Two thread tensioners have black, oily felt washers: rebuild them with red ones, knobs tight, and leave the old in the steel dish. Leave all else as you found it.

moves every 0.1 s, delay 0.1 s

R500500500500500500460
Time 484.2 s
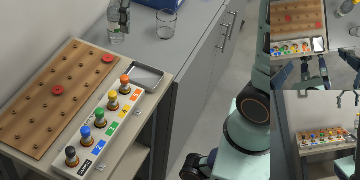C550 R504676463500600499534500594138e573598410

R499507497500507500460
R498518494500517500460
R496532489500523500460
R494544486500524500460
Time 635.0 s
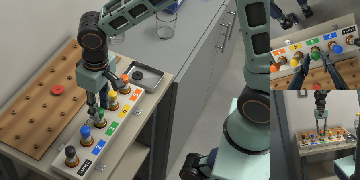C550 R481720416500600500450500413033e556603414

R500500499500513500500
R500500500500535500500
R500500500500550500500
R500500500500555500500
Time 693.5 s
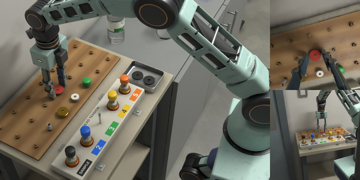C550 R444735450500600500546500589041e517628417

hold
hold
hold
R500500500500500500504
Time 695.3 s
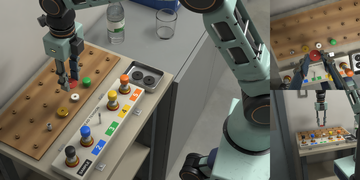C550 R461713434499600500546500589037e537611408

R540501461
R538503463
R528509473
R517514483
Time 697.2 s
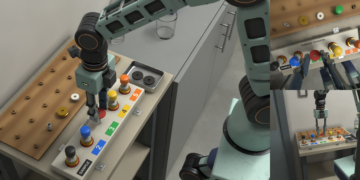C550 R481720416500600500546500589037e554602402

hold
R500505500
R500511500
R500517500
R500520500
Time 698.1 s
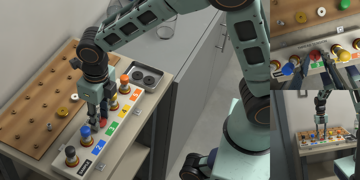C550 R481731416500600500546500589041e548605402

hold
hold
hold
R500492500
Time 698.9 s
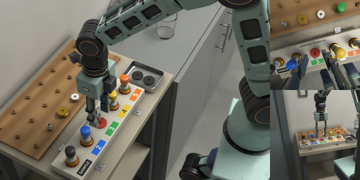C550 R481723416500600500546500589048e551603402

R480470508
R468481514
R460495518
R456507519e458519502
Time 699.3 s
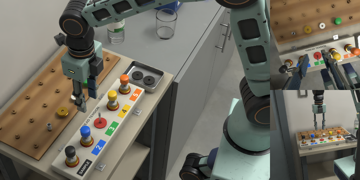C550 R470712420500600500546500589044e550604403

R459515517
R466525514
R475534511
R485532506
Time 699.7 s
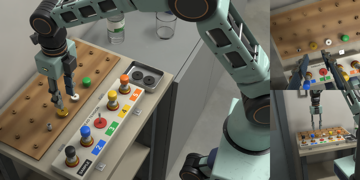C550 R454721426501600500546500589044e532613404

R494524502
R499515501
R500508500
R500503500
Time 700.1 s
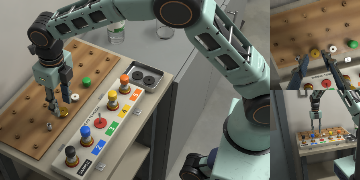C550 R451730428500600500546500589044e526618406

hold
hold
R500504500
R501509501
R501511501
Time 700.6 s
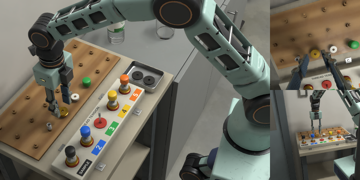C550 R451731427500600500546500589044e526618406

R500510501
R500506500
hold
hold
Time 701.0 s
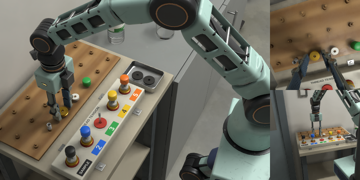C550 R452735428500600500546500589044e524620406

R500499500500500500481
hold
hold
hold
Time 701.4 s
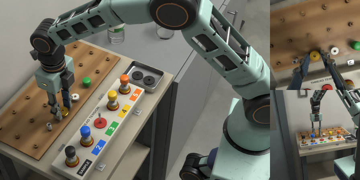C550 R452735428500600500546500589033e524620406

hold
hold
hold
hold
R500492500
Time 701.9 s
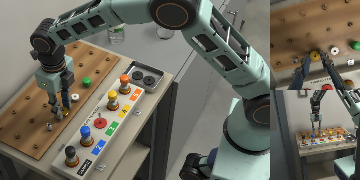C550 R452735428500600500546500589032e524620406

R500481500
R502467499
R505460498
R513459494
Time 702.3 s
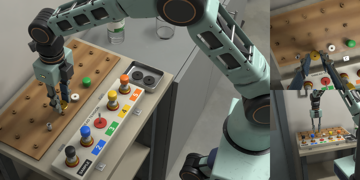C550 R452725428500600500546500589032e527617406

R524464490
R535478484
R542492481
R545501480
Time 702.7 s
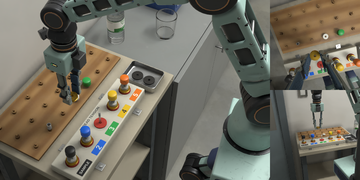C550 R464712422499600500546500589032e541608403

R542504481
R531508487
R518512492
R508511496
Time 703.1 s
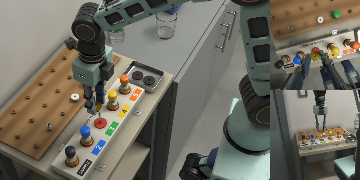C550 R480715416499600500546500589032e555602402

R502506499
R500503500
hold
hold
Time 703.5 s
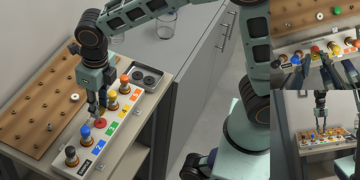C550 R481717415500600500546500589032e555602402

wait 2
R500501500
R500503500
R500504500
R500505500
R500504500
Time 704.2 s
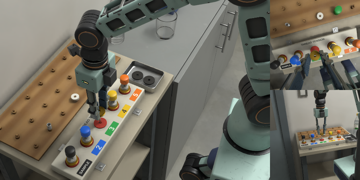C550 R481718415500600500546500589032e554602402

hold
hold
R500509500
R500520500
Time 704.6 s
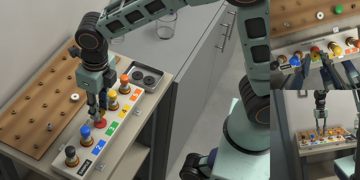C550 R481720415500600500546500589032e554602402

R499524500
R500522500500500500512
R501513500
hold
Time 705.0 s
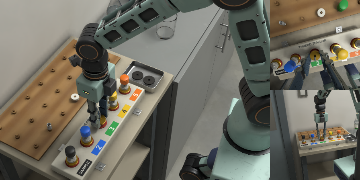C550 R481729415500600500546500589032e549604402

hold
hold
R499500500
hold
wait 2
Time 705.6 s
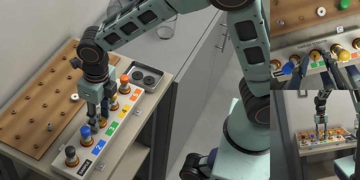C550 R481730415500600500546500589044e548604402

R500493500
R500486500
R500478500
R499474502500500500492
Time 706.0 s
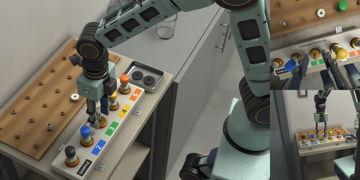C550 R481726415500600500546500589044e550604402

R494470509
R486470519
R477481529
R471494536
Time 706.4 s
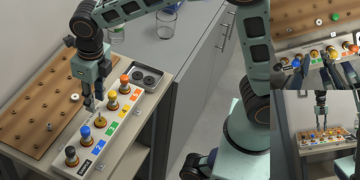C550 R476713421500600500546500589036e553602403

R469506539
R471513538
R475524532
R480533525
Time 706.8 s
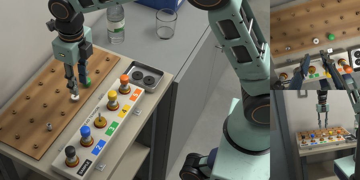C550 R463716437501600499546500589036e540609408

R488533514
R495526506
R499516500e493505497
R500508500
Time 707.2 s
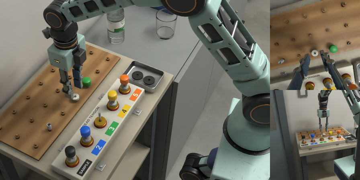C550 R459729442500600499546500589036e530616412

hold
hold
hold
hold
R500505499
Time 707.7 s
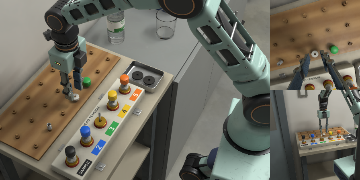C550 R459730442500600500546500589036e529616411

R500509499
R501511499
R501510500
R500506500
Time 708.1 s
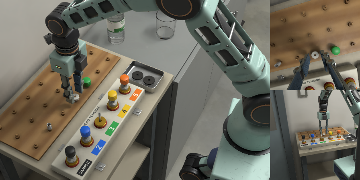C550 R459734442500600500546500589036e528617411

R500502500
hold
R500500500500500500481
hold
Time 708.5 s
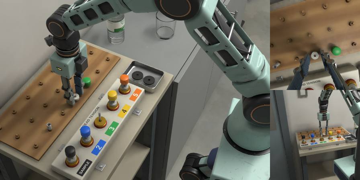C550 R459735442500600500546500589036e527618411

hold
hold
hold
hold
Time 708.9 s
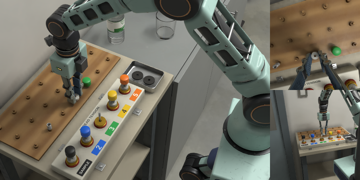C550 R459735442500600500546500589024e527618411

R500500500500500500504
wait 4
R500491500
R500480500
R501466498
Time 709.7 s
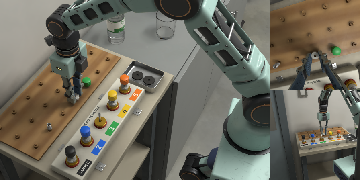C550 R459734442500600500546500589024e528617411

R504459495
R511458487
R518465477
R526480468
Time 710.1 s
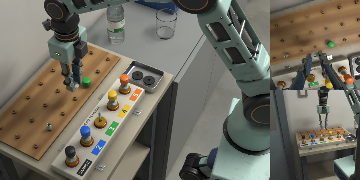C550 R461717439499600500546500589024e536611409

R530494462
R532501459
R531504461
R523509471
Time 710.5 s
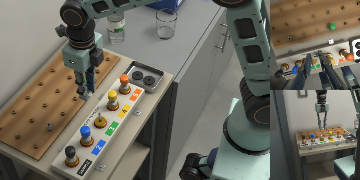C550 R474712424499600500546500589024e551603403

R513513483
R505512493
R501507498
hold
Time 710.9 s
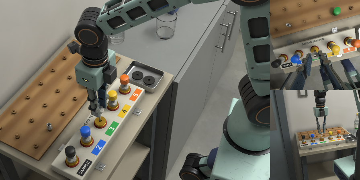C550 R481717415500600500546500589024e556602402

R500501500
hold
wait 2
R499501501
R499503501
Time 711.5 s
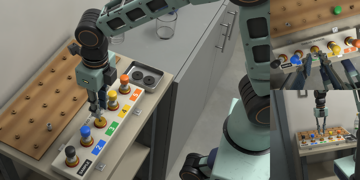C550 R481717415500600500546500589024e555602402

R499505500
R500506500
R500504500
hold
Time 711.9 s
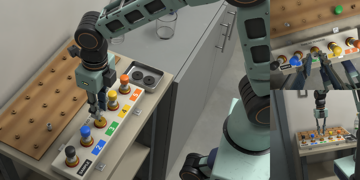C550 R481720416500600500546500589024e554602402

hold
R500508500
R500516500
R500519500
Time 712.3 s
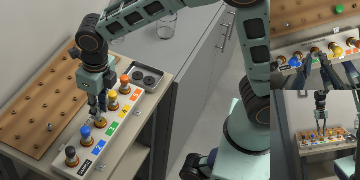C550 R481722416500600500546500589024e553603402

R500517500500500500512
R500510500
hold
R500500500
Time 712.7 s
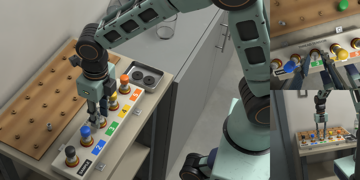C550 R481728416500600500546500589036e549604401

hold
hold
R500495500
R500489500
R500483500
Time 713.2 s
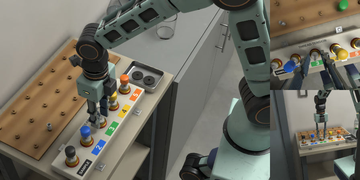C550 R481727415500600500546500589036e549604401

R499478500500500500489
R489472500
R476471499
R461481497
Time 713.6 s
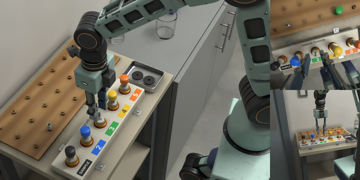C550 R479718416500600500546500589029e553602402

R452494497
R448504497
R449510497
R455521497
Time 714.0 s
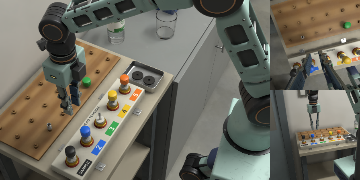C550 R460713414501600500546500589025e539609401

R463530498
R477531499
R490526499
R498516500
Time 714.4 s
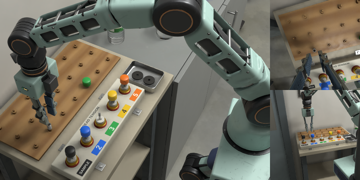C550 R444724413501600500546500589025e524620401

R500509500
hold
hold
hold
